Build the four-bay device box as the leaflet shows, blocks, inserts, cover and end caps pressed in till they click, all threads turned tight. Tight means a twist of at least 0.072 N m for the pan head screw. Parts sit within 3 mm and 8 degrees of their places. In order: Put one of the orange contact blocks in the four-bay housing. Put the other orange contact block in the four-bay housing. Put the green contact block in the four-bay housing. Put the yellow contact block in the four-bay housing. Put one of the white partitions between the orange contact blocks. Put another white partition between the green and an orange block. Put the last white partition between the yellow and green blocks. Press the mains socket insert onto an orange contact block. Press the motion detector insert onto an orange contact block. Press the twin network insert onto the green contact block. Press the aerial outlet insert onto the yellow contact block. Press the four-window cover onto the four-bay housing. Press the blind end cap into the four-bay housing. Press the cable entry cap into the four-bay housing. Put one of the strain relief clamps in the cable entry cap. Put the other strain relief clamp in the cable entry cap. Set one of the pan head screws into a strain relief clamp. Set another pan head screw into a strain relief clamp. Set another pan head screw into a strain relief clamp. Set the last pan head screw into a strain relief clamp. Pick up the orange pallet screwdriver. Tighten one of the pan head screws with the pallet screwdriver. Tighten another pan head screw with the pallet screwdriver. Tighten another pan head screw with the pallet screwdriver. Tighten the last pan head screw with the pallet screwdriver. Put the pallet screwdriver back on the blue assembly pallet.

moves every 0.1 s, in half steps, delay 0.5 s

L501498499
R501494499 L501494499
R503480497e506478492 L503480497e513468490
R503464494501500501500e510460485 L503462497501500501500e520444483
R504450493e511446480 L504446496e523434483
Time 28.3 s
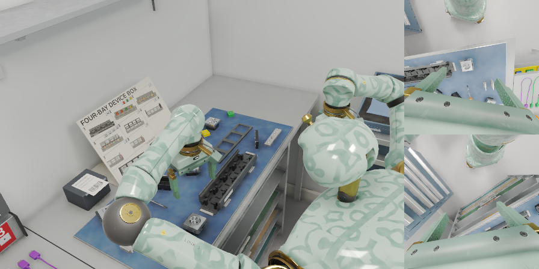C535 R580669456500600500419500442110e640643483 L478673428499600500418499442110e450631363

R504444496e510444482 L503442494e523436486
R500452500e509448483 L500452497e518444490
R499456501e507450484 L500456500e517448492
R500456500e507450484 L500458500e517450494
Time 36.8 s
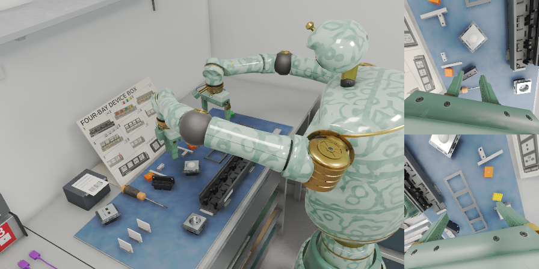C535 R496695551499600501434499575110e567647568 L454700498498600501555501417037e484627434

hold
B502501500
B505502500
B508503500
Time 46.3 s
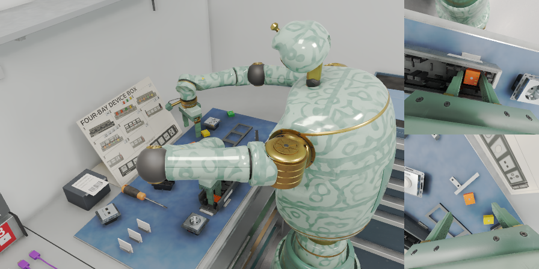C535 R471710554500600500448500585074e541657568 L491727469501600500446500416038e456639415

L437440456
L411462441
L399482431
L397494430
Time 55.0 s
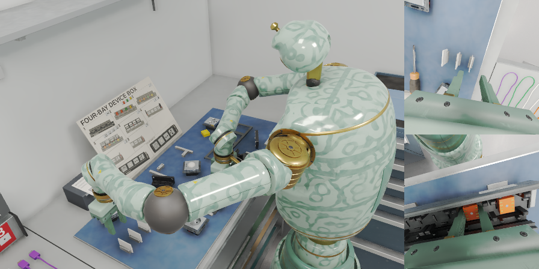C535 R501726486499600500447500415028e530661551 L419703422500600500447500415038e468633371

R501474499
R501452499
R500436503
R503440523499504499500
R505454548499508499500
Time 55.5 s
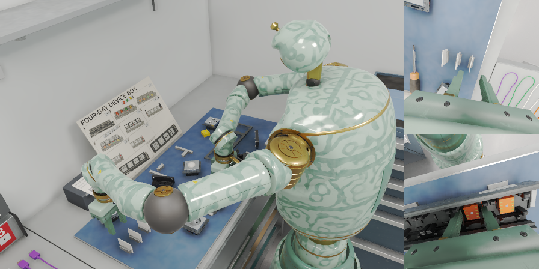C535 R501725486499600501447501415043e530660550 L419703422500600500447500415038e468633371

R509472584500516500500e542486568
R513482610500520500500e560492584
R516492625500522500500
R515498626500524500500
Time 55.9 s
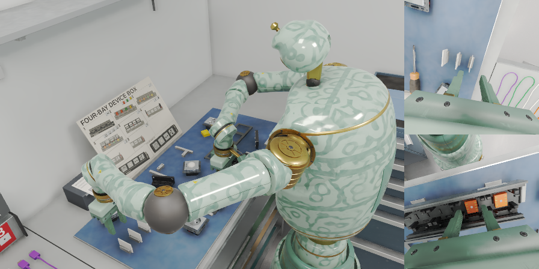C535 R501717486499600501447501415043e529654551 L419703422500600500447500415038e468633371

R516500625501524499500
R515500626501522499500
R515500626500522500500
R515500626500524500500e582494546
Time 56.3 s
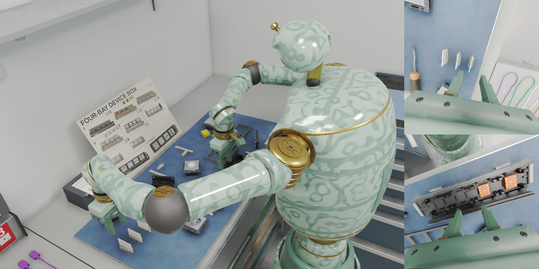C535 R502710498499600501440500420043e537650564 L419703422500600500447500415038e468633371

R516500625501524499500e578498536
R516500625501522499500
R515500626501522499500
R516500625503522500500
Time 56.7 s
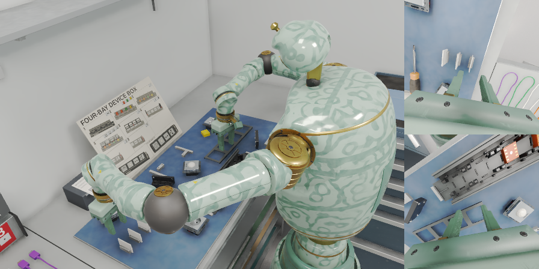C535 R506709527499600500426500432043e555648580 L419703422500600500447500415038e468633371

R516498625503524500500
R516500625501524499500
R516504625500522500500
R516506625501522501500
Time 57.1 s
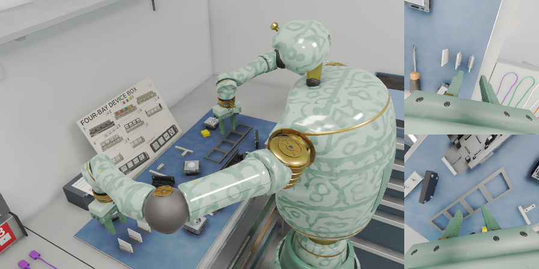C535 R509709554500600500416500446043e572647589 L419703422500600500447500415038e468633371

R516510622503522500500
R515514615501522499500
R511514588501516499500
R507510558503510500500
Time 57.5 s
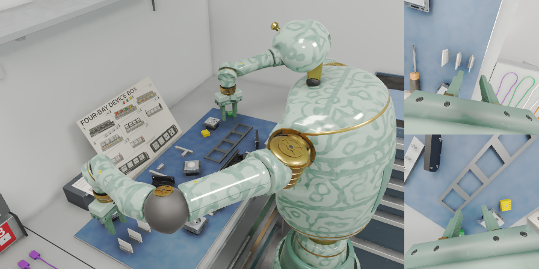C535 R512709580500600500408500461043e583645592 L419703422500600500447500415038e468633371

R503504525
R500500508
hold
hold
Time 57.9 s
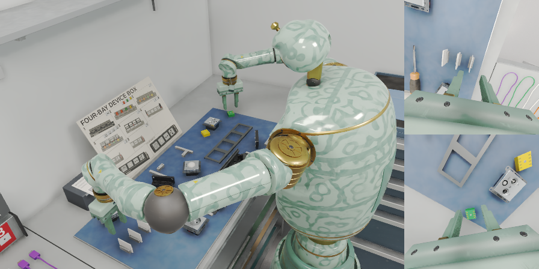C535 R515711605500600499403500476043e585646592 L419703422500600500447500415038e468633371

hold
hold
hold
R499498499
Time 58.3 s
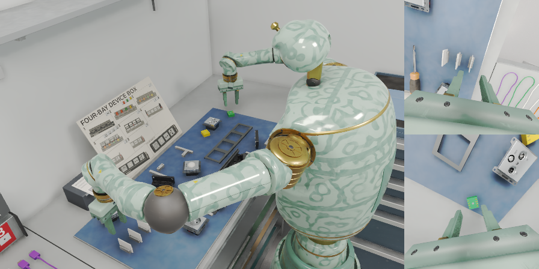C535 R516713613500600500402500480043e584646592 L419703422500600500447500415038e468633371

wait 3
R500522500
R499546499500502500500
R499558499
R500552500
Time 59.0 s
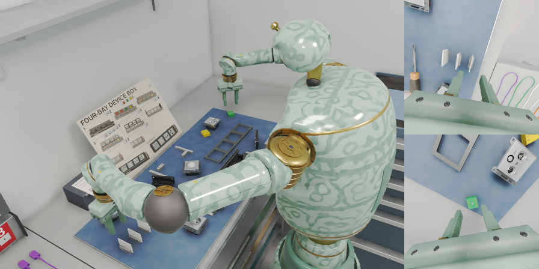C535 R516713613500600500402500480043e584646592 L419703422500600500447500415038e468633371

R503538500
R501524499
hold
R500502500
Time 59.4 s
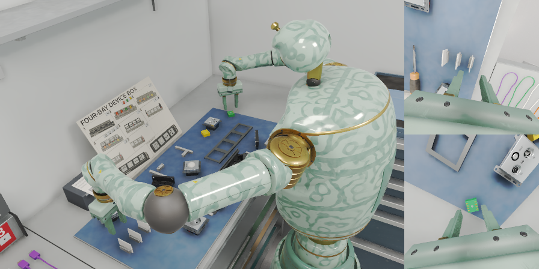C535 R515719613500600500402500481043e583649591 L419703422500600500447500415038e468633371

hold
hold
hold
R501500499500500500460
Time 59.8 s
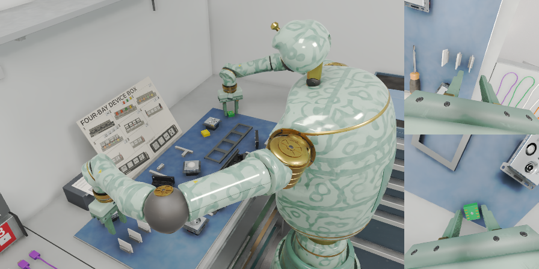C535 R515726613500600500402500481043e582653591 L419703422500600500447500415038e468633371

R501500499500500500460
R501498499500500500461
R500498500
R500496500
R500486500
R501470501
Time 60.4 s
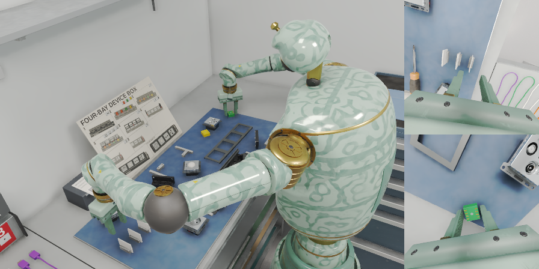C535 R515726613500600500402500481029e581653591 L419703422500600500447500415038e468633371

R501446501
R500430494
R499432476500494500500
R499448453499490499500
R496464419499484499500
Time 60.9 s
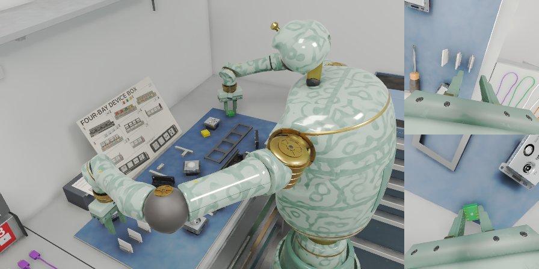C535 R515724613500600500402500481028e582652591 L419703422500600500447500415038e468633371

R495478392497478500500
R495490381499474501500
R495496376497474500500
R495500373499474499500
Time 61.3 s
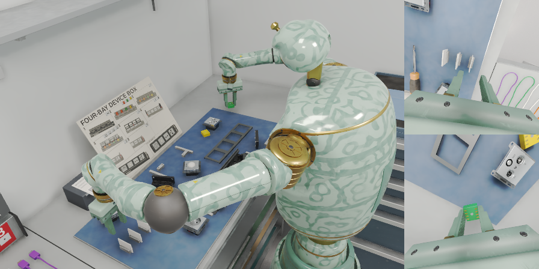C535 R515712610500600501402500479028e584646592 L419703422500600500447500415038e468633371

R494500374499474499500
R495500376497474500500
R495500376497474500500
R497500374497474500500
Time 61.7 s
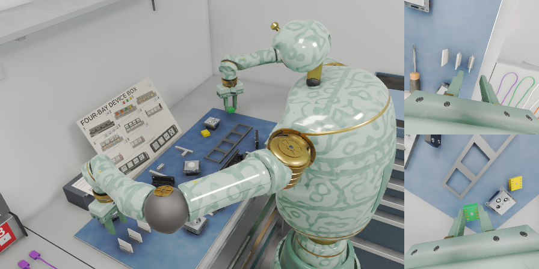C535 R514708589500600501407500463028e586644592 L419703422500600500447500415038e468633371

R495500373497474500500
R494500374499474501500
R495500376500474500500
R497502374499474499500e414516456
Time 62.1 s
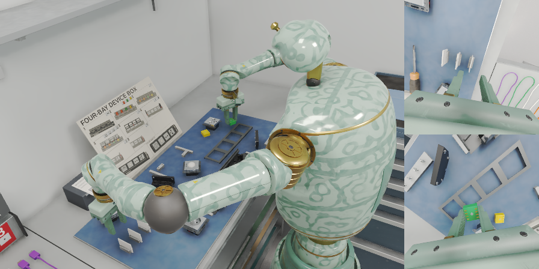C535 R513708563500600501415500447028e580644591 L419703422500600500447500415038e468633371

R495504376497474500500e416518448
R495506378497476500500e417520439
R498508387499476501500
R499508411499482501500
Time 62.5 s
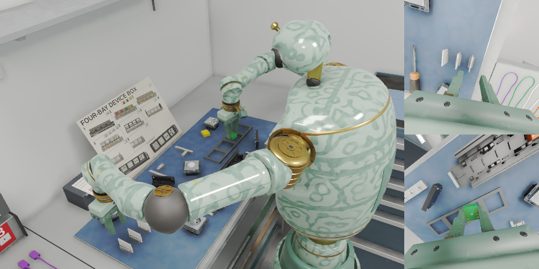C535 R512708537500600501427500432028e567646587 L419703422500600500447500415038e468633371

R499506442499488501500
R500502472
R500500492
hold
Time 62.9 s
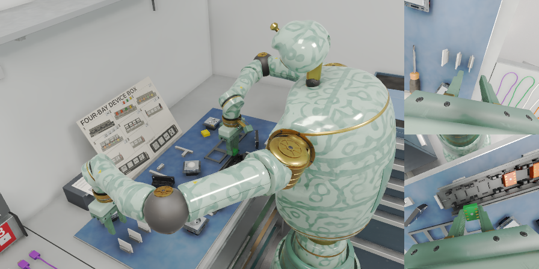C535 R511709512501600500441501420028e549649576 L419703422500600500447500415038e468634371

hold
hold
hold
hold
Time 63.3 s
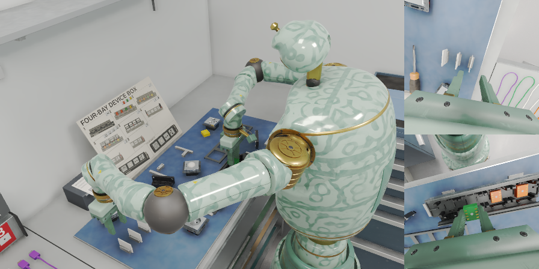C535 R511710501500600500447500415028e540650567 L419703422500600500447500415038e468633371

R501500501
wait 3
R504522499
R504546499501498501500
R503558497
R501554499501500501500
R501542499
R503526500
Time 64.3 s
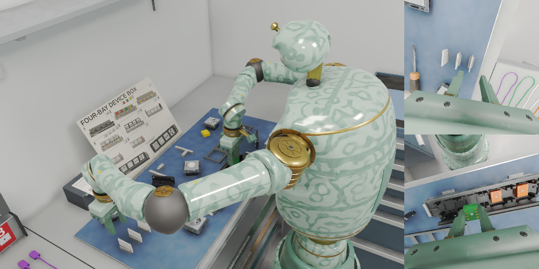C535 R511710501500600500447500415028e540650567 L419703422500600500447500415038e468633371

R501518501
R500516500
R500514500e504516499
R501514499
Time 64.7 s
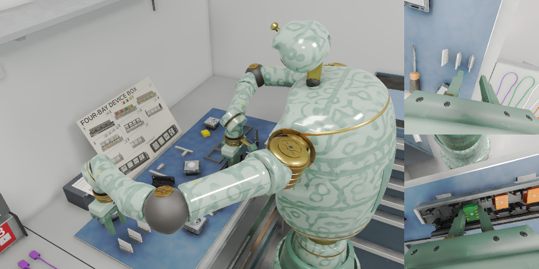C535 R511721501500600501447500415028e540656566 L419703422500600500447500415038e468633371

R503522500
R503526500 L500500500
R503526500
hold
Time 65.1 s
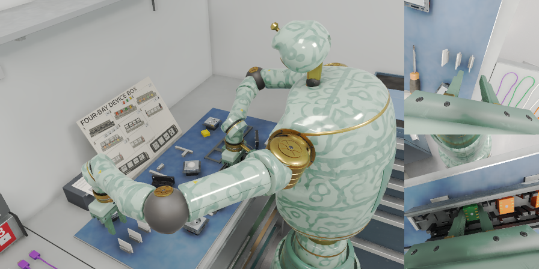C535 R511726501499600501447500415028e540659566 L419703422500600500447500415038e468633371

R503518500
R503510500
R503502500
R503496500
R501494499
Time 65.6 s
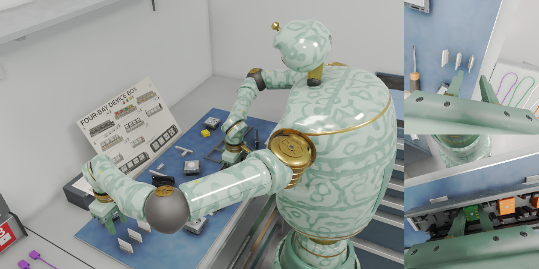C535 R511726501499600501447500415028e541660565 L419703422500600500447500415038e468633371

hold
hold
hold
R500496500500500500510
